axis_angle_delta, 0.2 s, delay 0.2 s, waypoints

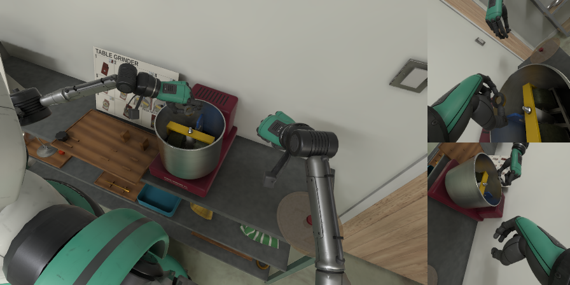R 481 -330 361, 53 -21 -82, 36 93 -1, 20, tips 15 30 124, 24 64 125, 6 64 125, -10 41 66, -21 39 59. L 510 -39 303, 41 -21 -89, -34 86 -37, 18, tips 17 -23 107, 17 -69 108, 6 -45 63, -10 -43 55, -22 -42 50. Base. Camera 39 -325 833, 58 23 -78, 46 -89 8

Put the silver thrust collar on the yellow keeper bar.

right position: 0.1 0.0 -0.1; rotation: -0.04 0.95 -0.31 0.2; gripper: 2.1; thumb: 0.0 0.0 0.0; index: 0.1 0.0 0.0; ring: 0.0 0.0 -0.1; little: 0.0 0.0 -0.1
left position: -0.7 -0.6 -5.3; rotation: 0.46 0.89 0.01 24.9; gripper: 0.3; thumb: 0.0 -0.5 -0.2; index: 0.1 0.7 -0.2; middle: 0.0 0.0 0.0; ring: 0.0 0.0 0.0; little: 0.0 0.0 0.0
base: 0.0 0.0 0.0
